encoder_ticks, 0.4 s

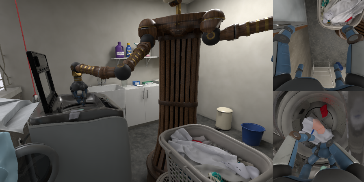R joints 3 61 87 100 118 97 10, 433 -715 1001, -1 0 -100, 35 94 0, 46, tips 0 -30 176, -16 0 150, 0 35 179, 25 0 113. L joints 79 96 -79 105 -81 99 -63, 590 523 1310, 0 0 -100, 0 -100 0, 195, tips 0 110 179, 110 0 179, 0 -110 179, -110 0 179. Torso joints 489. Camera 1308 103 1328, -91 -35 -22, -35 94 -4
2083,2741,3039,3187,3393,3155,2157,46,0,-30,176,-16,0,150,0,35,179,25,0,113,2949,3141,1153,3239,1125,3177,1330,195,0,110,179,110,0,179,0,-110,179,-110,0,179,489

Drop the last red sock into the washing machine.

2072,2785,3026,3231,3346,3180,2120,46,0,-30,176,-19,0,146,0,36,180,25,0,113,2949,3141,1152,3240,1124,3176,1330,195,0,110,179,110,0,179,0,-110,179,-110,0,179,490
